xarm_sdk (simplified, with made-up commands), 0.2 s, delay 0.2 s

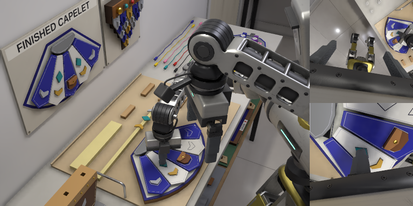R 392 -225 878, 0 0 -100, -100 9 0, 0. L 392 95 1299, 0 0 -100, 0 -100 0, 110. Base. Camera 587 583 1800, -16 -76 -63, -98 21 0
right.set_servo_cartesian([392.3, -224.7, 877.5, -179.9, 0.1, -95.1])
right.set_gripper_position(0)
left.set_servo_cartesian([392.0, 95.0, 1299.4, 180.0, -0.1, 0.0])
left.set_gripper_position(850)
base.move(0.0, 0.0, 0.0)

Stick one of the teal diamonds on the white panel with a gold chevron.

right.set_servo_cartesian([394.8, -236.2, 893.6, -180.0, 0.1, -86.7])
left.set_servo_cartesian([392.6, 94.9, 1299.3, 180.0, 0.0, 0.0])
base.move(0.0, 0.1, 0.0)
